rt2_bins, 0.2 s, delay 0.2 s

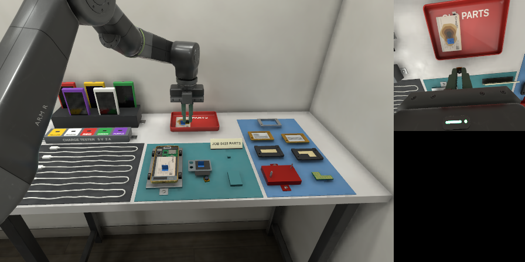R 678 -244 71, -1 0 -100, 10 -99 0, 10. Base. Camera -37 -327 472, 84 6 -53, 7 -100 1

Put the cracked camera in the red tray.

0 139 121 106 128 128 128 255 128 128 128
